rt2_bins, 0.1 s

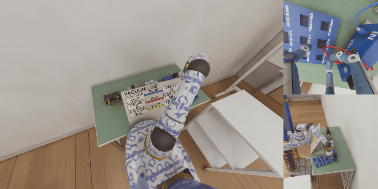R 457 -438 52, 11 6 -99, 99 -4 11, 37, tips 0 -63 147, 8 1 138, -8 0 138. Base. Head -22 54. Camera 8 124 717, 55 -22 -81, -37 -93 0

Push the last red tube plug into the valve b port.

0 129 126 127 132 130 125 214 128 128 128 128 128 128 128 128 128 128 128 128 128 128
